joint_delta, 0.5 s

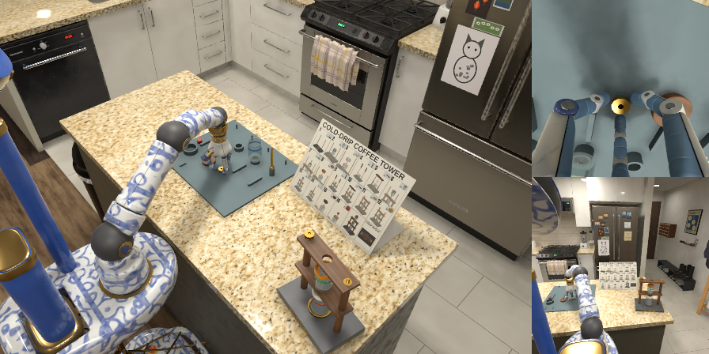R joints -15 54 17 67 -15 61 -42, 599 239 29, 0 1 -100, 27 96 1, 36, tips 0 -26 147, 22 13 147, -23 13 147. Torso joints 590. Base. Camera -105 -838 1163, 48 55 -68, 75 -66 0

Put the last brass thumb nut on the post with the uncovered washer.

R500501500500500499500473t500510500i492495500m508496500 B500500500
